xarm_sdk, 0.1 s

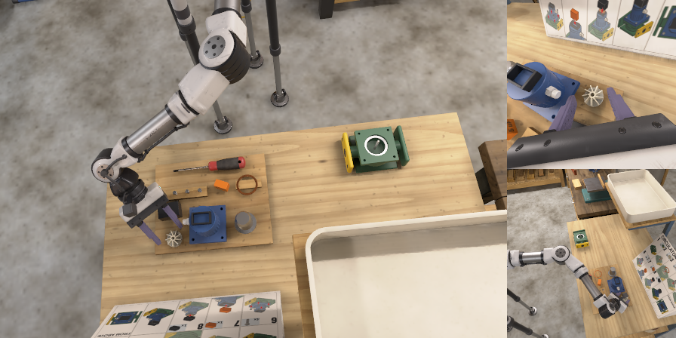R 781 -458 49, 72 16 -68, 21 -98 0, 56. Base. Camera 1072 -254 995, -34 6 -94, 43 90 -9
arm.set_servo_cartesian([781.1, -458.4, 48.8, 179.7, -47.1, 12.6])
arm.set_gripper_position(436)
base.move(0.0, 0.0, 0.0)

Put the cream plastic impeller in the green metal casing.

arm.set_servo_cartesian([791.6, -455.7, 36.8, 179.7, -47.2, 12.6])
base.move(-0.3, 0.0, 0.0)
